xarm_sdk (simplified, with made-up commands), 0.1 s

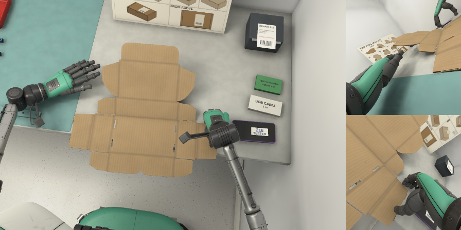R 474 -242 824, -13 -10 -99, 97 21 -15, 69, tips 14 5 124, 21 89 126, 4 89 126, -13 90 122, -28 90 109. L 584 208 788, 36 -49 -79, -48 63 -61, 28, tips 55 -104 75, 26 -139 102, 5 -153 102, -18 -145 97, -39 -121 88. Base. Camera 148 -140 1829, 34 2 -94, 14 -99 3
right.set_servo_cartesian([474.0, -241.6, 824.2, -171.6, 4.1, 103.0])
right.set_gripper_position(614)
right.move_thumb(14.5, 4.7, 124.1)
right.move_index(21.1, 88.9, 125.8)
right.move_middle(3.7, 89.1, 125.6)
right.move_ring(-12.9, 90.2, 121.8)
right.move_little(-27.5, 90.3, 108.8)
left.set_servo_cartesian([583.8, 208.5, 787.8, -142.4, -0.3, -143.0])
left.set_gripper_position(244)
left.move_thumb(55.3, -103.8, 74.8)
left.move_index(26.0, -139.5, 101.8)
left.move_middle(4.6, -153.2, 102.0)
left.move_ring(-17.8, -144.7, 97.2)
left.move_little(-39.4, -120.9, 87.9)
base.move(0.0, 0.0, 0.0)

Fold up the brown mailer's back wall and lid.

right.set_servo_cartesian([465.3, -240.0, 826.7, -174.3, 2.8, 102.9])
right.set_gripper_position(613)
right.move_thumb(14.5, 4.9, 124.1)
right.move_index(21.2, 88.1, 126.0)
right.move_middle(3.7, 88.9, 125.5)
right.move_ring(-13.0, 90.6, 121.6)
right.move_little(-27.9, 91.6, 108.0)
left.set_servo_cartesian([583.7, 208.1, 787.7, -142.4, -0.3, -143.0])
left.set_gripper_position(250)
left.move_thumb(55.4, -104.2, 75.0)
left.move_index(26.2, -143.6, 96.6)
left.move_middle(4.3, -153.5, 101.7)
left.move_ring(-17.9, -144.8, 97.1)
left.move_little(-39.9, -122.9, 85.1)
